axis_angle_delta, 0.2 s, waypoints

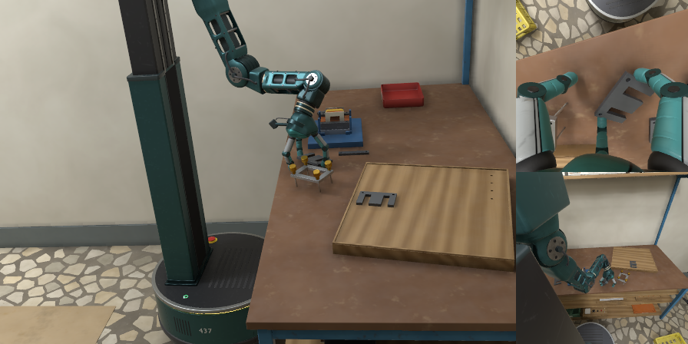R 391 -199 22, 0 0 -100, 67 75 0, 98, tips 0 -50 152, 53 31 152, -52 30 152. Base. Camera 622 -1857 774, -20 88 -42, 98 18 -10

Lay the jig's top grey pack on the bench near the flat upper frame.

position: 0.0 -0.1 -0.6; rotation: -0.04 -0.01 -1.00 0.5; gripper: 8.3; thumb: 0.0 0.0 0.0; index: -4.4 -2.5 -1.1; middle: 4.3 -2.5 -1.1
base: 0.0 0.0 0.0
